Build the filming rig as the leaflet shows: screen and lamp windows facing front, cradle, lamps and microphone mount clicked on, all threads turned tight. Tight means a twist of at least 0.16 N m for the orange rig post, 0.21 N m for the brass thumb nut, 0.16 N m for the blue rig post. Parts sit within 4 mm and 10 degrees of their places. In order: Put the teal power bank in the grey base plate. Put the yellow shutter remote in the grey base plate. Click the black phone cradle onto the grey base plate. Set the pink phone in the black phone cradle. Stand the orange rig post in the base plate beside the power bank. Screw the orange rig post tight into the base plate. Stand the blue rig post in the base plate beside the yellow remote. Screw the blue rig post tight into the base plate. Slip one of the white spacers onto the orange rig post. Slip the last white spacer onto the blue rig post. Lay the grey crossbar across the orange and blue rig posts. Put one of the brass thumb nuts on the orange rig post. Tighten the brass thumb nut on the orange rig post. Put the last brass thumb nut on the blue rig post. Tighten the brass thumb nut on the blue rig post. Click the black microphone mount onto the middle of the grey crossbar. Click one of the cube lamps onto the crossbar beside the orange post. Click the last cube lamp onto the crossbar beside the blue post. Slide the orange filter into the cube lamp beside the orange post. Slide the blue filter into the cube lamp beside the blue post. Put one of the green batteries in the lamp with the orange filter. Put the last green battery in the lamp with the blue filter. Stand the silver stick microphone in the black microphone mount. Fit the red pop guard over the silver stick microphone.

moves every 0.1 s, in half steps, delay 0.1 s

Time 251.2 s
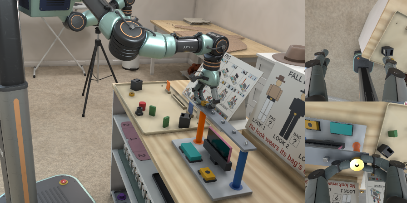C524 R558617512499600500480500598019t500481629i512517630m488519630e486553480 L468605685500600500562500421126t500575645i512426647m488426647e407574641

R496496501499614498500t500512494
R497496503500612500500
R497496503500612500500t500510495i500493497m500491496
R497496503500612500500t500508496i500495498m500493497
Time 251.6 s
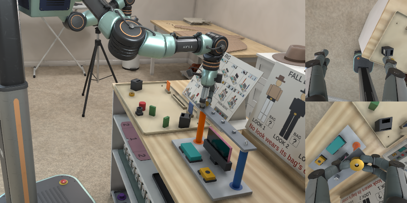C524 R558617512499600500551500586019t500481629i512517630m488518630e486553480 L468605685500600500562500421126t500575645i512426647m488426647e407573641

R497496503500614500500t500510495i500494497m500491496
R499496502500614500500t500511494i500493496m500490496
R499496502499614498500
R499496502499614498500m500491496
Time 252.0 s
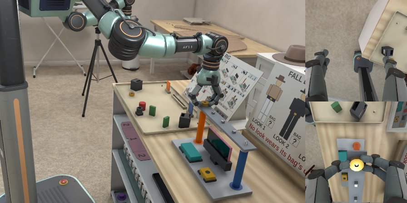C524 R558617513499600500598500520019t500481629i512516630m488518630e485553480 L468605685500600500562500421126t500575645i512426647m488426647e407573641

R499496502500614500500
R499496502502614499500
R498496501500612500500
R498496501500614500500
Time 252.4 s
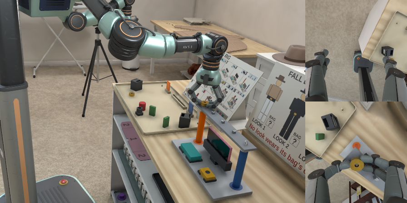C524 R558617513500600501581500441019t500481629i512517630m488519630e485553480 L468605685500600500562500421126t500575645i512426647m488426647e407573641

R500496500500616500500t500509495i500494497
R498496501499614498500t500510495
R498496501499614498500
R500496500500616500500i500493497
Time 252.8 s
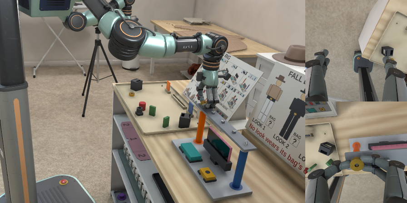C524 R558617513501600500498500400019t500481629i512517630m488519630e485553479 L468605685500600500562500421126t500575645i512426647m488426647e407573641

R498496501500614500500t500508496i500494498m500492497
R498496499500600500500t500503499i500498499m500497499
R498496499500576500500t500499500i500501500m500501500
R498496501500544500500t500498500i500502500m500502500
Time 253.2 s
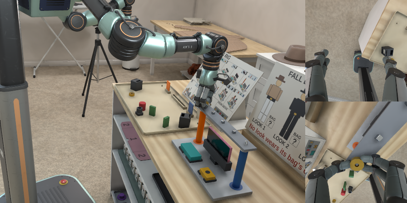C524 R559617513501600500433500426021t500480629i512518630m488520631e486553480 L468605685500600500562500421126t500575645i512426647m488426647e407573641

R498498501500512500500t500497500i500503500m500503500
R496498499500478500500t500496500i500503500m500503500
R494498500500448500500i500503499m500502499
R496498501500418500500
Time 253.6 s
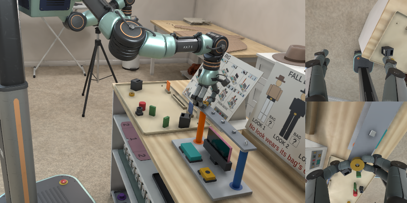C524 R559617513500600500442500418028t500477629i512521630m488523631e486553480 L468605685500600500562500421126t500575645i512426647m488426647e407574641

R496496501500398500500i500502500
R496496501500388500500t500499500
R494496500499386498500m500500501
R494498500499388498500
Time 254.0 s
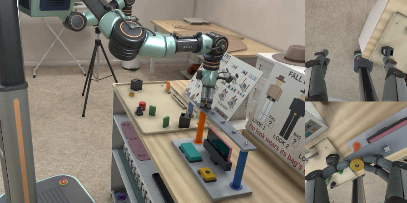C524 R559617513500600500506500400030t500476629i512523630m488524630e485553480 L468605685500600500562500421126t500575645i512426647m488426647e407574641

R496496499500384500500
R496496499500384500500
R496496499500384500500
R496498499500388500500
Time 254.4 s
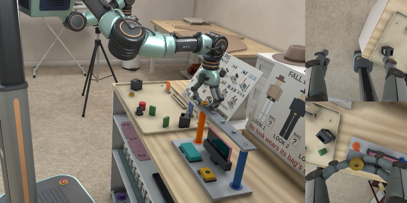C524 R558617513500600500585500448031t500475629i512523630m488524631e485553479 L468605685500600500562500421126t500575645i512426647m488426647e407574641

R496498499500386500500
R496496499500386500500
R498496499499386498500
R498496499499388498500
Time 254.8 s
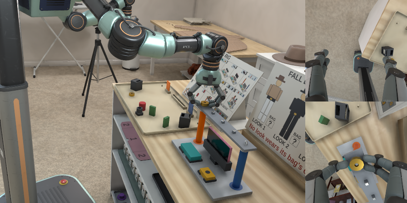C524 R558617513500600500598500519031t500475629i512523630m488524631e485552479 L468605685500600500562500421126t500575645i512426647m488426647e407574641

R498498499500386500500
R498498499498384501500
R498496499500386500500
R498496501500384500500
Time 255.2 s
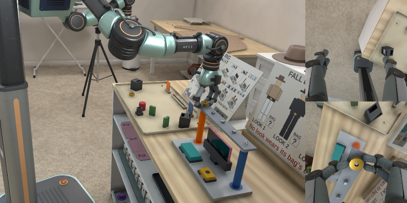C524 R558617512500600500551500586031t500475629i512523630m488524631e485552479 L468605685500600500562500421126t500575645i512426647m488426647e407574641

R498498501499388498500
R498498501499386498500
R498496499500386500500
R498496501500386500500
